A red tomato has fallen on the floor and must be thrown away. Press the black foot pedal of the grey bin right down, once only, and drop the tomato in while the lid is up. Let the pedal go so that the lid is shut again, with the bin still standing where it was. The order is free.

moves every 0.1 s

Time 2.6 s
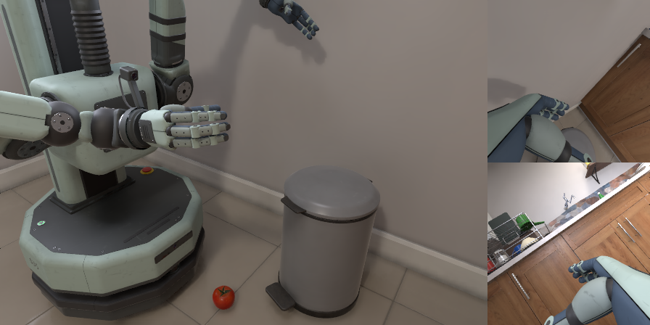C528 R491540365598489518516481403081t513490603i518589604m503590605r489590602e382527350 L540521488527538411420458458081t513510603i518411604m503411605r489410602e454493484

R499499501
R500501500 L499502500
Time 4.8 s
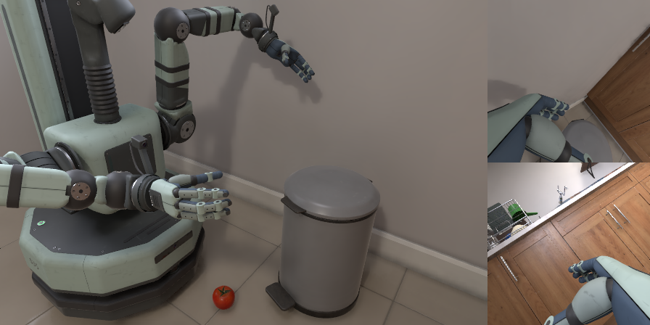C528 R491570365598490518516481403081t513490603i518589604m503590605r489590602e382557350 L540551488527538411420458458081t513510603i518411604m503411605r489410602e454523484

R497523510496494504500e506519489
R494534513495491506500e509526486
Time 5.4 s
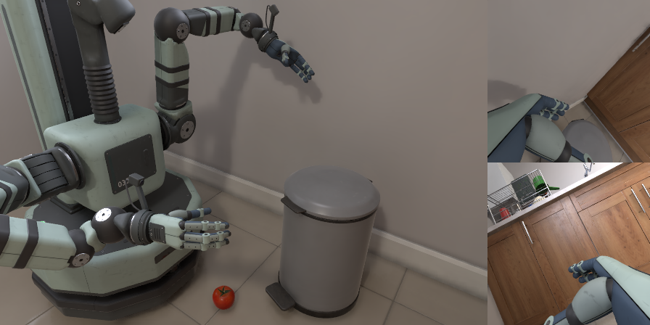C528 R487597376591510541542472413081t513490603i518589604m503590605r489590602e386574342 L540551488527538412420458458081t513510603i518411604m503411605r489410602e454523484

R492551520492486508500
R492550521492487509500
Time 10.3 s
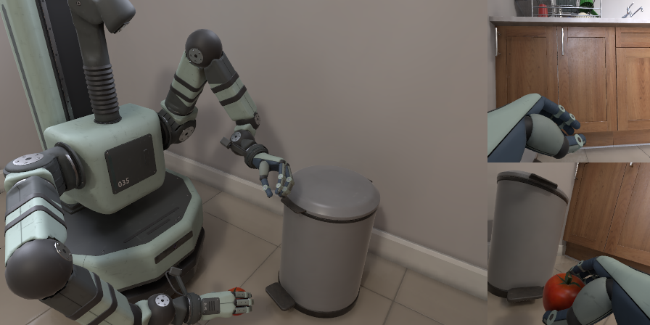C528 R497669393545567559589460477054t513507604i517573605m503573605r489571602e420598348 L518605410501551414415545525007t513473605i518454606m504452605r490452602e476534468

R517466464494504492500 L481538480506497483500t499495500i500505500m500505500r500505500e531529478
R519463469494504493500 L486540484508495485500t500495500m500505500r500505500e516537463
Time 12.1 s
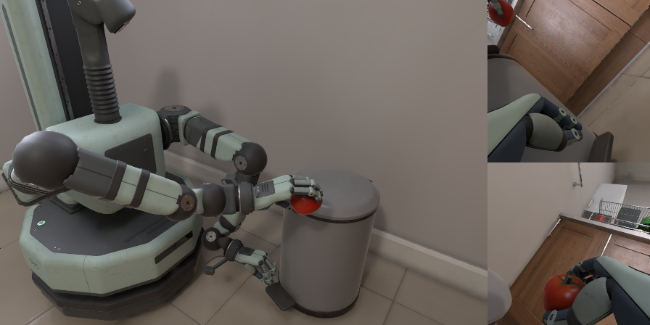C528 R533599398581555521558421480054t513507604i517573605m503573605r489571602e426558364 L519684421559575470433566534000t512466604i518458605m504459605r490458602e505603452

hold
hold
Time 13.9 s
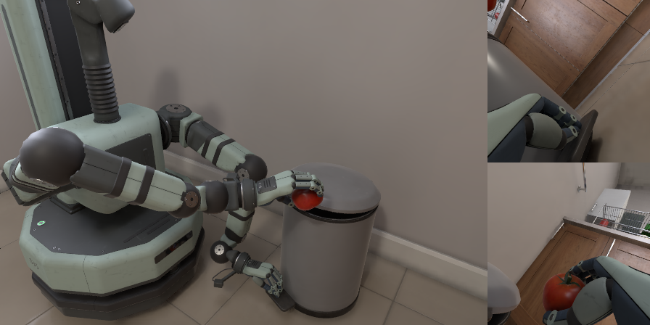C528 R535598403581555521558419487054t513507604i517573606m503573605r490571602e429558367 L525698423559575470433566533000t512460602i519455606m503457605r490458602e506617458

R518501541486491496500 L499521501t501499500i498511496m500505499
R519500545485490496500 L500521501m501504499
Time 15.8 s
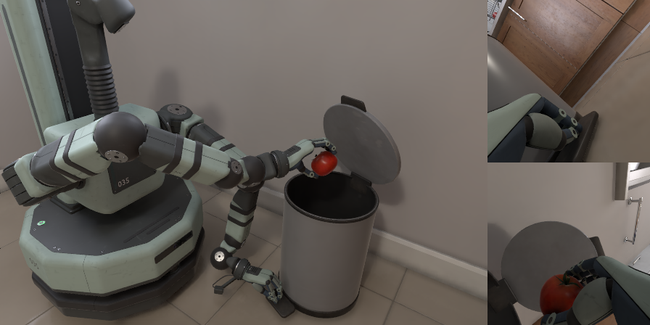C528 R550598438582554520545418536062t513502604i517577606m503576605r490574602e445560390 L525704423560575471433566534000t511461603i519460605m503457605r489459603e505622459

R499498498501500500500t500490500i500509500m500509500r500511500
R495500489503502501500t500488499i500508500m500511500r500510500
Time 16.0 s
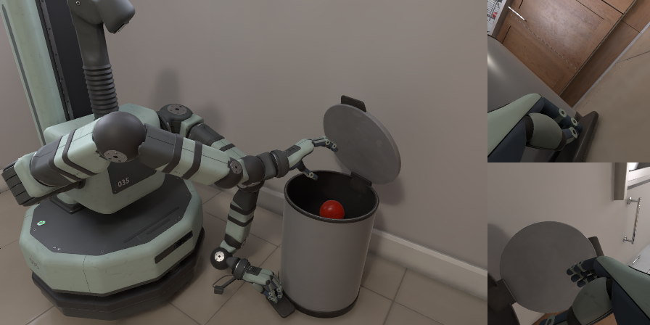C528 R549597438582554521545418535075t513495604i518584606m503582606r489582602e445560390 L525704423560575471433566534000t511461603i519460605m503457605r489459603e505622459

R490501478505505501500i500506499m500509500r500507500 L499507502
R486501466508507501500r500505500 L499503502
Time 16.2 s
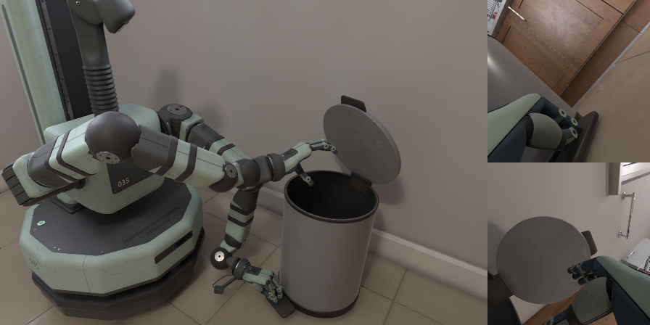C528 R547598432582554519547417529081t512490603i518587605m503588606r489586602e443559387 L525704423559575471433566534000t511461603i519460605m503457606r489459603e505622459

R483502459510508502500r500505500 L499499502
R481501455511509503500 L499495501
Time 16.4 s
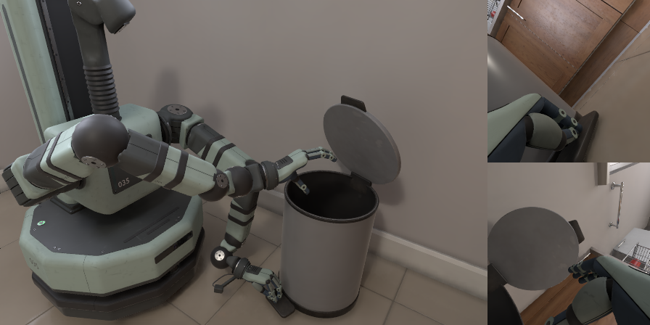C528 R543598422582554518551416519081t512490603i518588604m503589606r489589602e440558381 L525704423558576471433565534000t511462603i519460605m503458606r489460602e505621459

R480500455511510503500i500501500 L500493500
R479500454511510502500e478499470 L500491500t502497499i499502499m500502499r500498500
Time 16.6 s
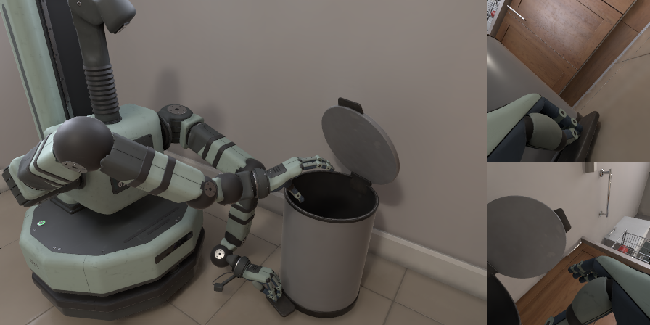C528 R539598412583554517553416508081t512489603i518589604m503589606r489590602e435557375 L525702423558576471432565534000t511463603i518460605m503459605r489461602e506620459

R478500454511510502500e476501471 L500492500t502496499
R477499454511510502500e474500473 L500492500t502495498i499503499
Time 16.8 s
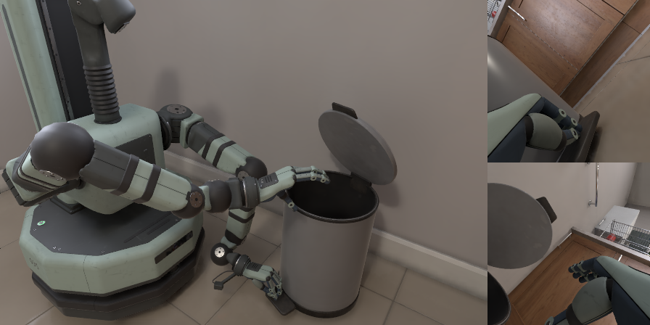C528 R534598402583554515555416497081t512489603i518589604m503589606r489590602e430557369 L525701423558576471432565534000t511463603i518460605m503459605r489459602e506618459

R475498457511510503500e471498476 L500493500t502494498
R474496460511510503500 L500492500t503492497i499505498m501503498
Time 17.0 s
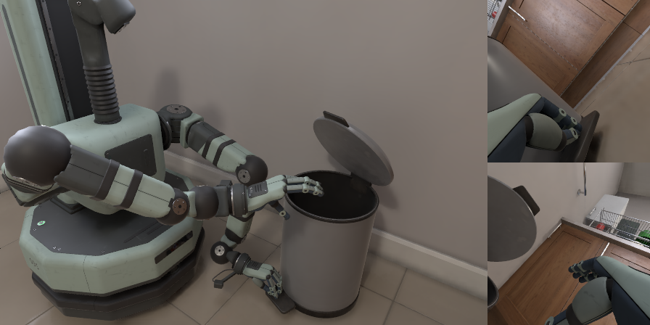C528 R530598395583554514556418489081t512489603i518589604m503589606r489590602e423556364 L525699423558576471432565534000t511463603i518459605m503459605r489459602e506617458

R476495466510508502500 L499494500t503490496i499507497m501504498r501501499
R480496473507507501500 L500494500t502497499i499504499m500502499r501500500
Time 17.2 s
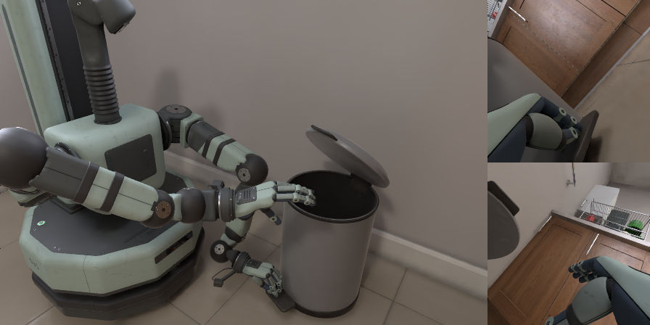C528 R524597386583554513556420477081t512489603i518589604m503589606r489590602e417556360 L524698423558576471432565534000t511462603i518459605m504459605r490459602e507615458

R486497481505505501500 L500494500t502500500i499502499m500501499r500499500
R493498491 L500493501t501501500
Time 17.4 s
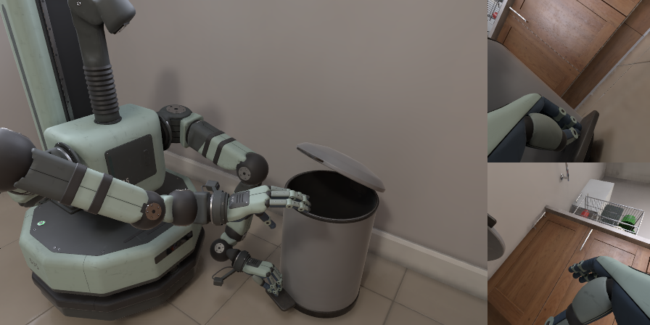C528 R521596382583554512555421473081t512489603i518589604m503589606r489590602e413555358 L525696423558576471432565534000t511463603i518457606m503458605r490459602e507614457

R498499497 L500492500i500502499
L500490500m500501500e499494496
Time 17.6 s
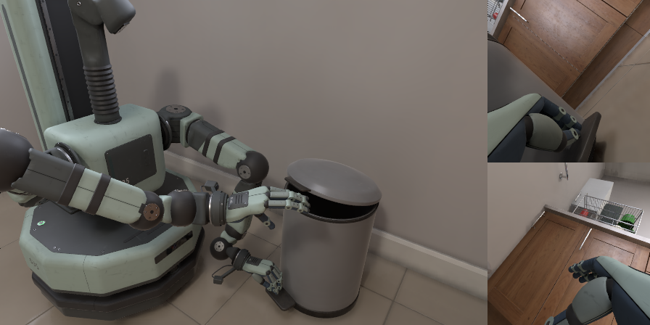C528 R521596382583555512556421473081t512489603i518589604m503589606r489590602e412555358 L525695423558576471432565534000t512463603i518457605m504458605r490458602e507613457

L500489500
L499493501
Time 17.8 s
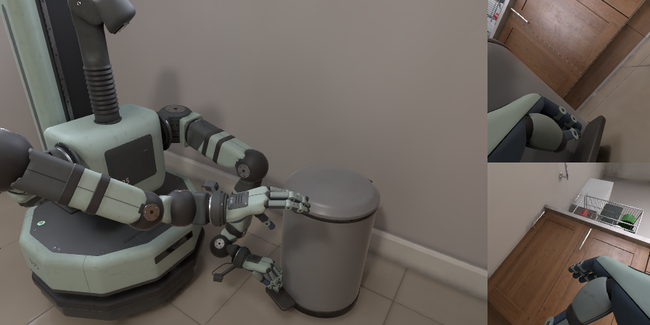C528 R521596382583555512556421473081t512489603i518589604m503589606r489590602e412555358 L525693423558576471432565534000t512463603i518457605m503458606r490458602e507611456

L500497500
hold
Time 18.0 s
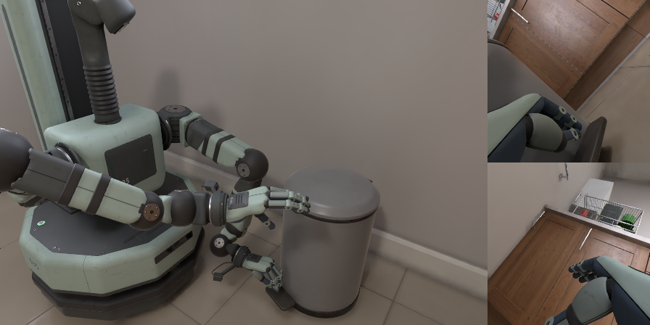C528 R521596382583555512556421473081t512489603i518589604m503589606r489590602e412555358 L525692423558576471432565534000t512463603i518458605m503458606r490458602e507610456

Lm500501499
L498498500t501500500i500502500
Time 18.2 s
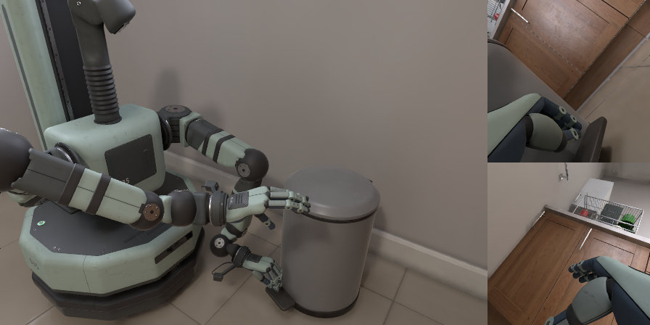C528 R521596382583555512556421473081t512489603i518589604m503589606r489590602e412555358 L525692423558576471432565534000t512463603i518457605m503458605r490458602e507610456

L492490496501501501500t500506500i501496501m500495500r500495501
L484479491501503502500t500515501i500486502m500489501r500490501
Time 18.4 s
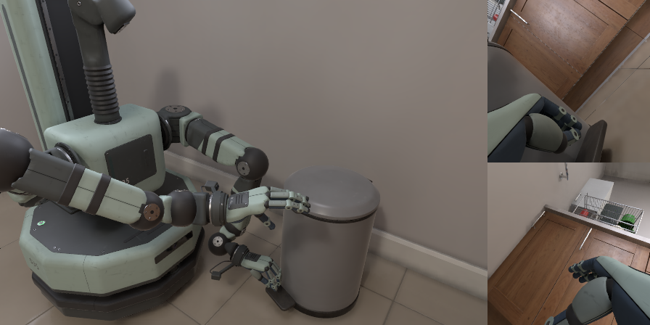C528 R521596382583555512556421473081t512489603i518589604m503589606r489590602e412555358 L522689422557577471432564535000t512466603i519456606m503456605r489455602e507609455

R499499501 L477470486501504503500t500521501i500481500m500482500r500481501
L474466484502504503500t500517501i500484500m500487500r500486500
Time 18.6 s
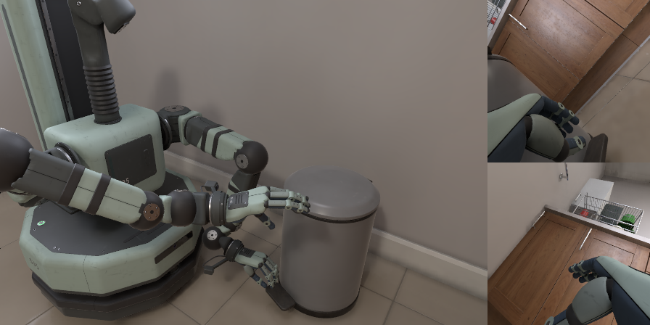C528 R521596382583555512556421473081t512489603i518589604m503589606r489590602e412555358 L517683419554578470432562538023t512479604i519443607m503445606r489444603e506603453

L477470486502504503500i499490499m500489500
L487483492m500494500r500495499
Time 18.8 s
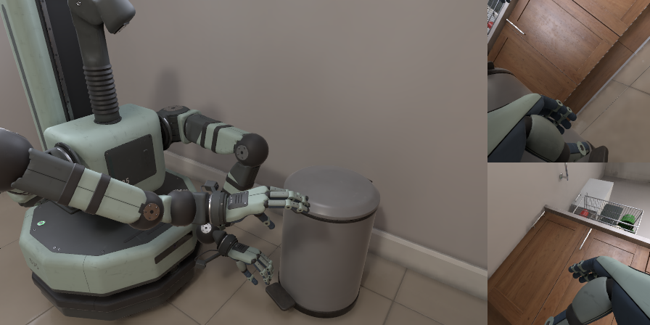C528 R521596382583555512555421473081t512489603i518589604m503589606r489590602e412555358 L513678416552580470431561540033t512484604i519438606m503440606r489440603e506597452

L495494497t501501500
L499499500i499500499r500497500
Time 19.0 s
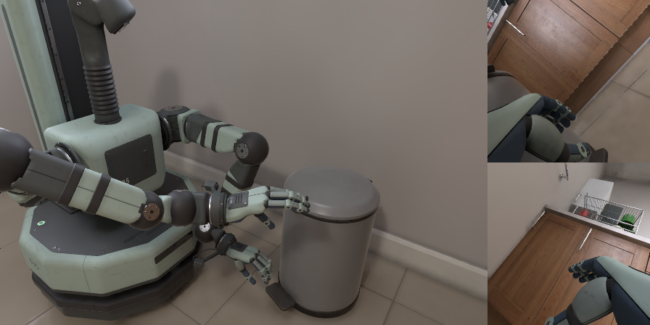C528 R521596382583555512556421473081t512489603i518589604m503589606r489590602e412555358 L512677416552580469431560541036t512485604i518436606m503437605r489438602e506596453

Lt501499500
hold
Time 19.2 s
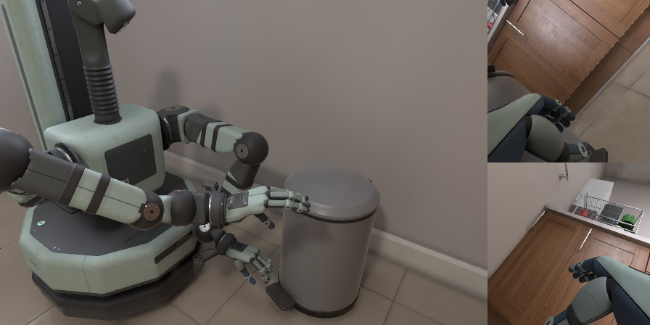C528 R521596382583555512556421473081t512489603i518589604m503589606r489590602e412555358 L512677416552580469431560541036t513485604i517437605m503437605r489436602e506596452

hold
hold
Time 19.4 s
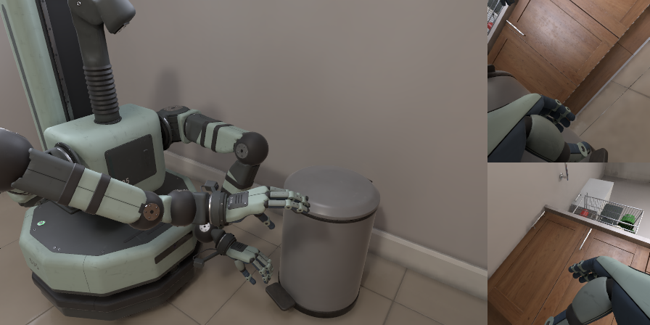C528 R521596382583555512556421473081t512489603i518589604m503589606r489590602e412555358 L512677416552580469431560541035t513485604i517437605m503437605r489436602e506596452

hold
hold
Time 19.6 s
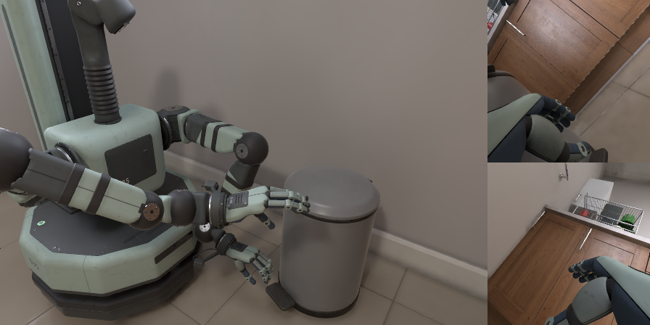C528 R521596382583555512556421473081t512489603i518589604m503589606r489590602e412555358 L512677416552580469431560541035t513484604i517437605m503437605r489436602e506596452

done
